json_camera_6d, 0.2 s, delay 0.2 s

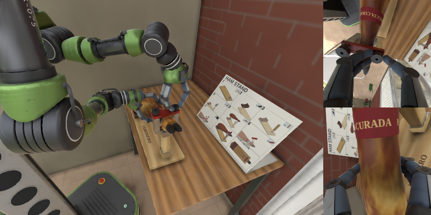R -28 13 730, 77 43 47, -51 86 4, 78, tips 0 -43 145, 12 50 147, -12 55 146. L 50 -9 567, 2 89 45, 89 -22 40, 23, tips 0 22 145, 12 -18 146, -12 -20 147. Base. Camera 646, 0 -79 -61
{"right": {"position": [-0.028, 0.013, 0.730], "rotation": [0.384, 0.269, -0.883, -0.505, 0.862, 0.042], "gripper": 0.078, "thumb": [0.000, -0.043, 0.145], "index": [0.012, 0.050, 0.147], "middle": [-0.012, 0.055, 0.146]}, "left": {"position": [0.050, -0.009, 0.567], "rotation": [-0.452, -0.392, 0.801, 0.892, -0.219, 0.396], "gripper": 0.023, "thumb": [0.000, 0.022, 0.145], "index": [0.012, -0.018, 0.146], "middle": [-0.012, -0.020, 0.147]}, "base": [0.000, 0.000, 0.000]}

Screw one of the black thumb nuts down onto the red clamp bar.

{"right": {"position": [-0.030, 0.010, 0.726], "rotation": [0.382, 0.272, -0.883, -0.514, 0.857, 0.041], "gripper": 0.064, "thumb": [0.000, -0.014, 0.139], "index": [0.012, 0.019, 0.143], "middle": [-0.012, 0.021, 0.143]}, "left": {"position": [0.049, -0.009, 0.567], "rotation": [-0.985, 0.159, 0.073, -0.030, -0.564, 0.825], "gripper": 0.032, "thumb": [0.000, 0.025, 0.145], "index": [0.012, -0.025, 0.146], "middle": [-0.012, -0.023, 0.147]}, "base": [0.000, 0.000, 0.000]}
